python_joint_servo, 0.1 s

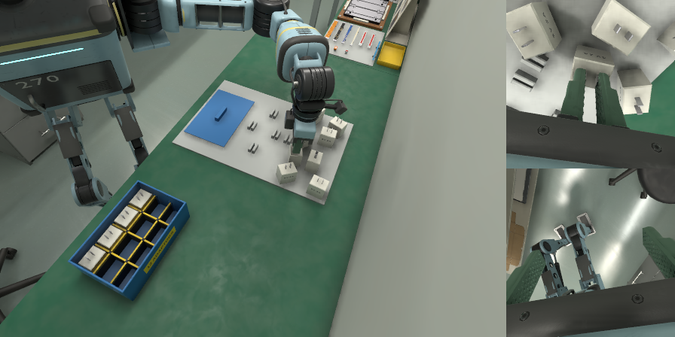R joints 152 75 -76 141 -51 109 -91, 280 -298 258, 0 0 -100, -26 -97 0, 110. L joints 116 75 -82 90 -92 91 76, 500 512 70, 0 0 -100, 87 -49 0, 13. Torso joints 310. Base. Camera 908 152 682, -51 29 -81, 43 90 5
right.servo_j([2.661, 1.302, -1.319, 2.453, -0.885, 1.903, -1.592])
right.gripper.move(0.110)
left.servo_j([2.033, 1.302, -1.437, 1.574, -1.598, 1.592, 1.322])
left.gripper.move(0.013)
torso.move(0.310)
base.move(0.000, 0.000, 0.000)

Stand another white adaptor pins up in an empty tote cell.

left.servo_j([2.082, 1.298, -1.399, 1.570, -1.586, 1.676, 1.323])
left.gripper.move(0.000)
